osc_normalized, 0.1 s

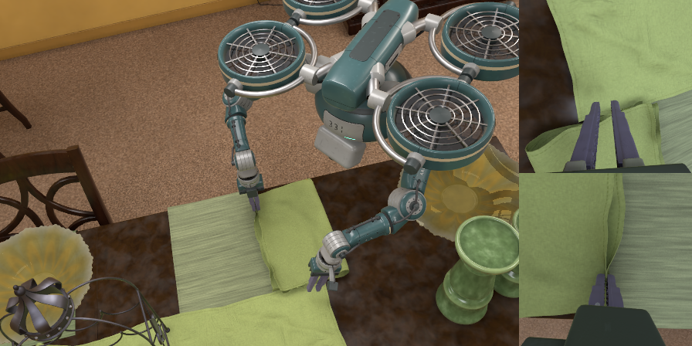R 310 -228 35, 8 7 -99, 68 -74 0, 3. L 464 91 56, 25 -19 -95, 64 -71 31, 16. Camera 976 459 1510, -43 -41 -80, -56 82 -12

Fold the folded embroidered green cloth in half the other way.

[-0.004, 0.014, 0.006, 0.000, 0.000, 0.000, 1.00, 0.000, 0.000, 0.000, 0.000, 0.000, 0.000, 0.61]
